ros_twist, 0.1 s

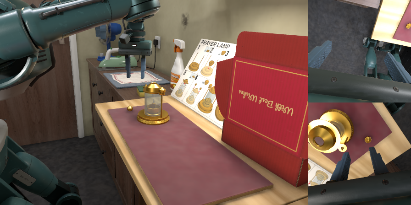R 432 61 160, -1 0 -100, -87 49 0, 40. L 359 323 280, 0 0 -100, 0 -100 0, 110. Base. Camera 169 -777 363, 35 87 -33, 93 -37 2

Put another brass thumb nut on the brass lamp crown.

right_twist: {linear: {x: -0.032, y: 0.056, z: -0.075}, angular: {x: 0.00, y: -0.01, z: 1.39}}
right_gripper: {position: 0.040}
left_twist: {linear: {x: 0.000, y: 0.000, z: 0.000}, angular: {x: 0.00, y: 0.00, z: 0.00}}
left_gripper: {position: 0.110}
cmd_vel: {linear: {x: 0.000, y: 0.000}, angular: {z: 0.00}}
